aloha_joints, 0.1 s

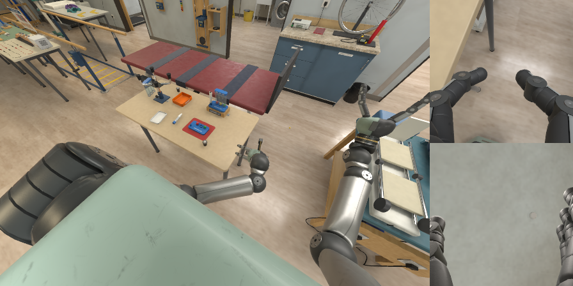R joints 30 -1 11 70 -22 40 -126, 775 -239 1309, 63 10 77, 26 91 -33, 126, tips 0 -75 145, 23 74 147, 0 74 147, -23 74 147. L joints 14 1 -47 88 62 -59 89, 603 71 905, 66 17 -73, 24 -97 0, 32, tips 0 26 145, 23 -102 129, 0 -24 147, -23 -102 129. Torso joints 875. Base. Head 32 53. Camera 120 38 1592, 50 32 -81, 53 -85 0
[0.243, 0.013, -0.821, 1.532, 1.075, -1.032, 1.550, 0.25, 0.000, 0.026, 0.145, 0.023, -0.102, 0.129, 0.000, -0.024, 0.147, -0.023, -0.102, 0.129, 0.524, -0.022, 0.189, 1.213, -0.382, 0.701, -2.195, 1.00, 0.000, -0.075, 0.145, 0.023, 0.074, 0.147, 0.000, 0.074, 0.147, -0.023, 0.074, 0.147, 0.875, 0.000, 0.000, 0.000, 0.559, 0.933]

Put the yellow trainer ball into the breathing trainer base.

[0.243, 0.013, -0.821, 1.531, 1.075, -1.031, 1.550, 0.25, 0.000, 0.026, 0.146, 0.023, -0.102, 0.129, 0.000, -0.024, 0.147, -0.023, -0.102, 0.129, 0.525, -0.022, 0.190, 1.212, -0.382, 0.702, -2.195, 1.00, 0.000, -0.075, 0.145, 0.023, 0.074, 0.147, 0.000, 0.074, 0.147, -0.023, 0.074, 0.147, 0.875, 0.051, -0.034, -0.006, 0.558, 0.933]
